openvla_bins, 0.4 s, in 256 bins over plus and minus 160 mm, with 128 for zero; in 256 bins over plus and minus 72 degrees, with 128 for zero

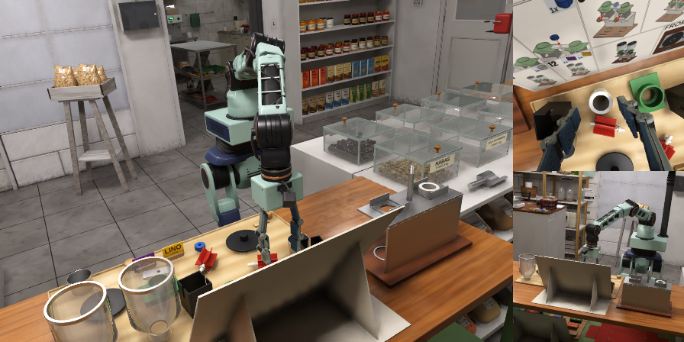R 55 175 898, 7 91 41, -87 26 -42, 67. Base. Camera 647, -8 -91 -41

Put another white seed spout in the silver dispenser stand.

126 142 133 128 128 128 123 128 128 128
